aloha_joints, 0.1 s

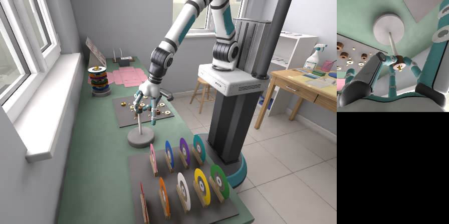R joints -25 25 110 -23 32 56, 594 189 183, 32 -8 -94, 92 -21 33, 33, tips 0 3 139, 111 -36 130, 21 28 147, -22 28 147, -110 -36 130. Torso joints 650. Base. Camera 720 864 606, -29 -79 -54, -94 33 2
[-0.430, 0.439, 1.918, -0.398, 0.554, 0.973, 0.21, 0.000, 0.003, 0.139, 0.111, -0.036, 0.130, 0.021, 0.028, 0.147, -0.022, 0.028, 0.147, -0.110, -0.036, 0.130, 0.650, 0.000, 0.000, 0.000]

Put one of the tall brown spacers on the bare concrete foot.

[-0.431, 0.517, 1.934, -0.481, 0.459, 1.069, 0.12, 0.000, 0.003, 0.139, 0.112, -0.036, 0.129, 0.014, 0.026, 0.145, -0.015, 0.026, 0.145, -0.112, -0.036, 0.129, 0.650, 0.000, 0.000, 0.000]
